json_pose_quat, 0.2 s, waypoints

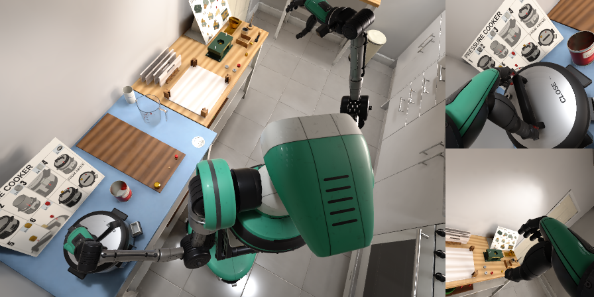R 518 -149 1506, 47 18 -86, 81 30 51, 77, tips 15 1 124, 21 92 126, 4 93 125, -13 93 121, -27 93 108. L -10 625 1030, -6 2 -100, -71 -71 2, 96, tips 17 14 122, 23 -119 117, 5 -105 122, -12 -109 121, -29 -106 101. Base. Camera -161 291 1986, 43 -19 -88, -18 -98 13
{"right": {"position": [0.518, -0.149, 1.506], "rotation": [0.149, 0.549, 0.793, 0.217], "gripper": 0.077, "thumb": [0.015, 0.001, 0.124], "index": [0.021, 0.092, 0.126], "middle": [0.004, 0.093, 0.125], "ring": [-0.013, 0.093, 0.121], "little": [-0.027, 0.093, 0.108]}, "left": {"position": [-0.010, 0.625, 1.030], "rotation": [0.001, -0.924, 0.382, 0.031], "gripper": 0.096, "thumb": [0.017, 0.014, 0.122], "index": [0.023, -0.119, 0.117], "middle": [0.005, -0.105, 0.122], "ring": [-0.012, -0.109, 0.121], "little": [-0.029, -0.106, 0.101]}, "base": [0.000, 0.000, 0.000]}

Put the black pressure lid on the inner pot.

{"right": {"position": [0.519, -0.147, 1.506], "rotation": [0.150, 0.549, 0.794, 0.216], "gripper": 0.076, "index": [0.021, 0.092, 0.125], "ring": [-0.013, 0.092, 0.122], "little": [-0.028, 0.094, 0.108]}, "left": {"position": [-0.009, 0.626, 1.027], "rotation": [0.000, -0.887, 0.461, 0.033], "thumb": [0.016, -0.019, 0.124], "index": [0.017, -0.073, 0.125], "middle": [0.011, -0.103, 0.122], "ring": [-0.013, -0.108, 0.121]}}
